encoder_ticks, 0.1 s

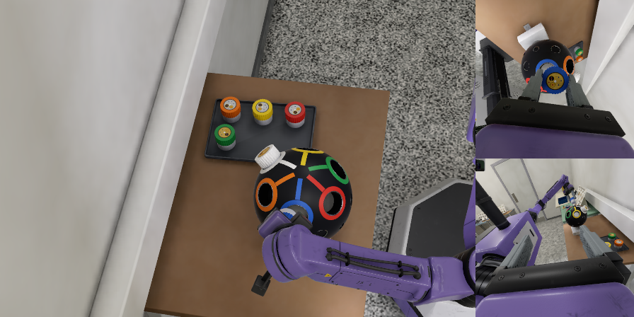R joints 152 90 53 114 23 -91 150, 358 -224 446, -13 98 -13, 99 11 -12, 94. L joints 148 94 57 83 -11 -129 -72, 429 505 295, 22 -59 -78, 81 -33 48, 46. Torso joints 763. Base. Camera 229 1130 1585, 21 -49 -85, -96 -26 -9
3778,3076,2651,3343,2308,1010,3755,94,3729,3112,2694,2988,1922,583,1234,46,763,0,0,2048

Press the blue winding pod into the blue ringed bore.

3777,3077,2650,3342,2308,1010,3755,94,3728,3169,2692,3050,1892,599,1247,36,763,0,0,2048
